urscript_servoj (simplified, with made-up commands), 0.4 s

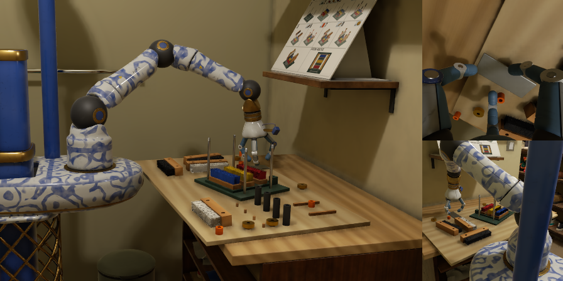R joints -35 53 -53 85 51 57 146, 635 29 39, 17 2 -99, -98 -8 -17, 58, tips 0 -37 139, 32 18 139, -32 19 138. Torso joints 518. Base. Camera 25 -1562 445, 26 95 -20, 97 -26 3
servoj([-0.6050, 0.9283, -0.9188, 1.4785, 0.8923, 0.9863, 2.5467])
rq_move(151)
set_thumb([0.000, -0.037, 0.139])
set_index([0.032, 0.018, 0.139])
set_middle([-0.032, 0.019, 0.138])
set_torso([0.518])
set_base([0.000, 0.000, 0.0000])

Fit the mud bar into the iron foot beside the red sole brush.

servoj([-0.5760, 0.9629, -0.8873, 1.4614, 0.9110, 0.9618, 2.5163])
rq_move(184)
set_thumb([0.000, -0.026, 0.133])
set_index([0.023, 0.013, 0.133])
set_middle([-0.023, 0.014, 0.133])
set_base([0.000, 0.000, -0.0001])
